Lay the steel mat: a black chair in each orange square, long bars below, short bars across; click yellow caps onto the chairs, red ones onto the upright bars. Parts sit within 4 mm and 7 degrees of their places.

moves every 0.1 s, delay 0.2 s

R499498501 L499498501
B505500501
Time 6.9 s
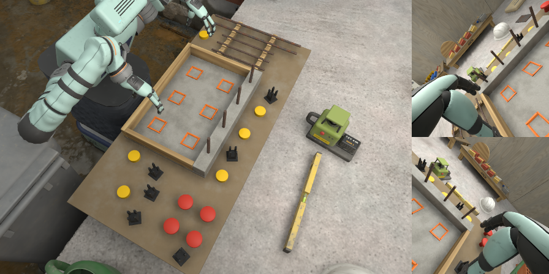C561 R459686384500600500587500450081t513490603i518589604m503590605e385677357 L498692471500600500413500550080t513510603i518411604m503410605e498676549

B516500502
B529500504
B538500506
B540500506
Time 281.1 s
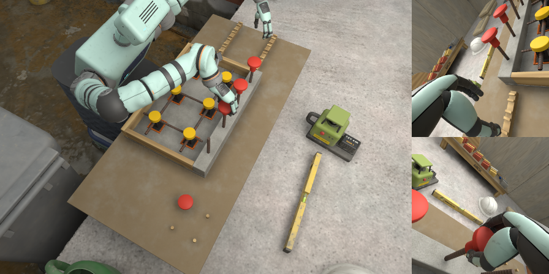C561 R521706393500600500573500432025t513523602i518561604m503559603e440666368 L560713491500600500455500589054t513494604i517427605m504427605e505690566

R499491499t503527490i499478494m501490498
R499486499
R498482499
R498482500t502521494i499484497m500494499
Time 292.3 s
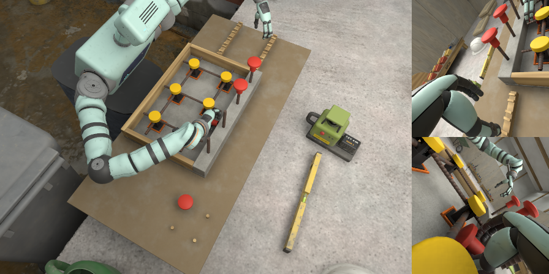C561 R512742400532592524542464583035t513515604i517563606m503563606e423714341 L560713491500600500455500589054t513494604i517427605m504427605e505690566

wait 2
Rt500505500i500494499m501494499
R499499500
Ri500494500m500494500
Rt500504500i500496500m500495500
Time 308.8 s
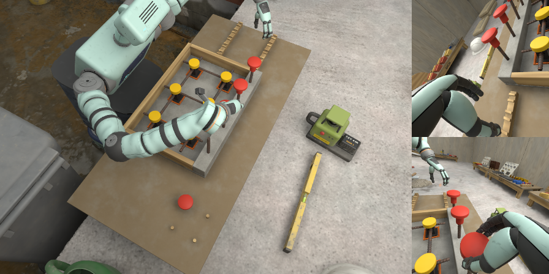C561 R521703392481583553595502530044t512511605i518567605m503568605e440695351 L560713491500600500455500589054t513494604i517427605m504427605e505689566

R499504500
R498504500
R498503500
R499502500
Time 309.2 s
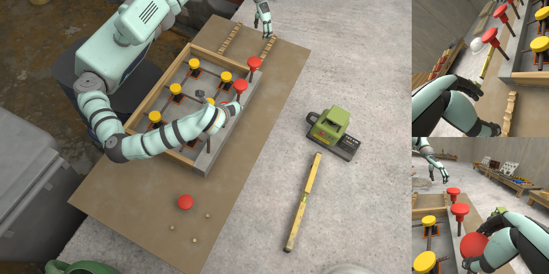C561 R521706392481583553595503530044t512511605i518567605m503568605e439697350 L560713491500600500455500589054t513494604i517427605m504427605e505689566

hold
R498499500
hold
hold
Rt501511499i499492500m501496500
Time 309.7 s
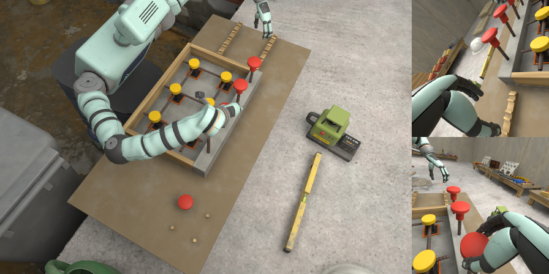C561 R521707392481583553595502530044t512511605i518567605m503568605e439697350 L560713491500600500455500589054t513494604i517427605m504427605e505689566

R498497500t501500500i500499500m500499500
Rt500499500i500501500m500501500
Rt500498500i500501500m500501500
Rt500498500i500502500m500502500
R499497500t500498500i500503500m500503500
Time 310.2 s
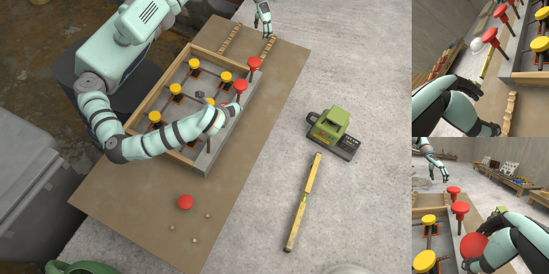C561 R521706392481583553595502530048t512509605i518569605m503569606e439697350 L560713491500600500455500589054t513494604i517427605m504427605e505689566

R499495500t500493500i500508500m500508500
R499494500t500494500i500506500m500506500
R498491500
R498489500498500499500
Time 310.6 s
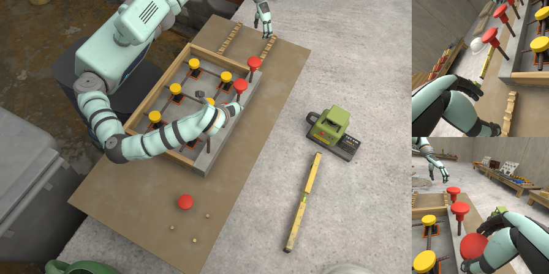C561 R521705392481583553595503530057t512505605i518574606m503574606e439696350 L560713491500600500455500589054t513494604i517427605m504427605e505689566

R498487501495500498500m501500500
R497484501492501497500
R495483501488502496500
R491484501485503495500
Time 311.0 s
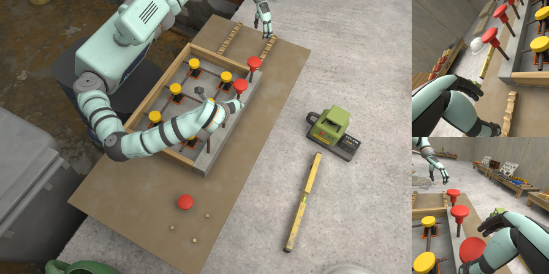C561 R521701392483586548596502529062t512502605i518576605m503577606e439692352 L560713491500600500455500589054t513494604i517427605m504427605e505689566

R487489501483503495500t501501500
R484495500482502495500
R483500499483502495500
R484503499484502495500
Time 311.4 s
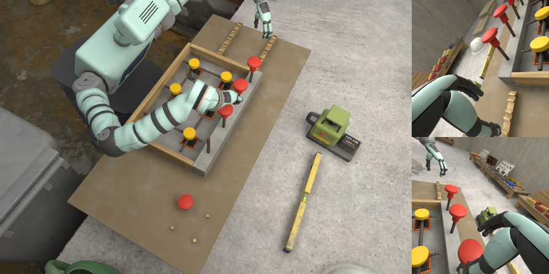C561 R517696392491596527597502525062t512502605i518576605m504577606e435686351 L560713491500600500455500589054t513494604i517427605m504427605e505689566

R489506500487502496500
R493508501490502498500
R496508500493501499500
R498506500496500499500e500500500
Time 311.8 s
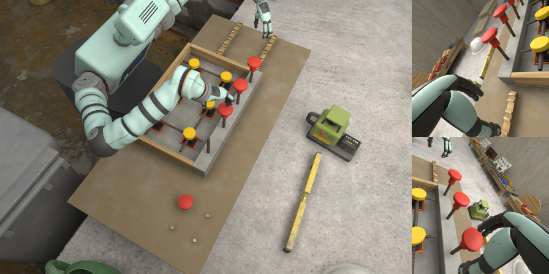C561 R512699391499600505598500521061t513503605i518576605m504577606e430684350 L560713491500600500455500589054t513494604i517427605m504427605e505689566

R499505500
R498504500499500500500
R498507500
R499510500
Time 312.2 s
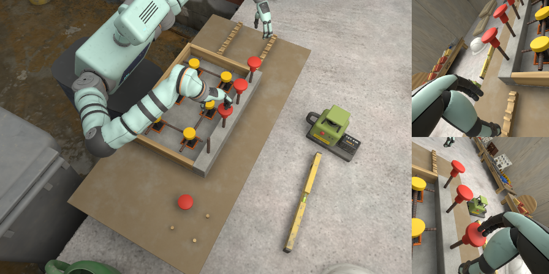C561 R512702391500600500598500521061t513503605i518576605m504577606e429684349 L560713491500600500455500589054t513494604i517427605m504427605e505689566

R499513499
R500515499m500498501
Ri500498500
Rm500497501
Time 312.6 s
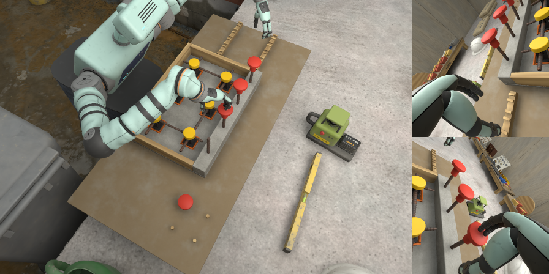C561 R511703391503600499598497521063t513503605i518578605m503578604e429685348 L559712491500600500455500589054t513494604i517427605m504427605e506689566

Rm500496502
Rm501496502
Rt500497500i500501501m501499502
R500509499t500496500i500502501m501501503
